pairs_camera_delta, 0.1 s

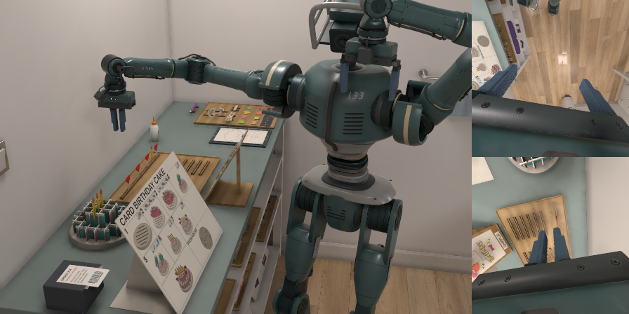R -381 -98 1967, 1 91 42, -98 -8 19, 13. L 317 -159 1446, 1 91 42, 85 21 -48, 110. Base. Camera 1001, -1 -91 -42

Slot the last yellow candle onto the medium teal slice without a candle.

R: position x=+10 y=-27 z=+48 rotation rx=+0.4 ry=+0.5 rz=+0.0 | L: position x=+0 y=+0 z=+0 rotation rx=-0.1 ry=+0.0 rz=+0.0
